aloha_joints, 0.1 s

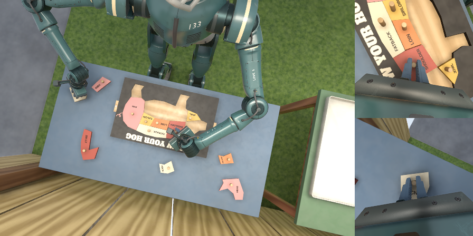R joints 66 79 -98 115 -140 68 104, 399 -446 29, 31 -37 -88, -76 -65 1, 13. L joints 68 27 -85 74 -80 76 -86, 472 76 37, -27 -36 -89, -80 61 0, 12. Torso joints 462. Base. Camera 500 84 1245, -8 -1 -100, -23 97 1
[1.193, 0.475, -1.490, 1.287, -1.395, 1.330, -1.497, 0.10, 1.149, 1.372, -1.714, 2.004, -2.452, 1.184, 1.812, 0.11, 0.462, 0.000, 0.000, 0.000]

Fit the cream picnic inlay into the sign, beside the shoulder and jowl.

[1.193, 0.473, -1.490, 1.283, -1.396, 1.329, -1.496, 0.23, 1.149, 1.372, -1.714, 2.004, -2.452, 1.184, 1.812, 0.05, 0.462, 0.000, 0.000, 0.000]
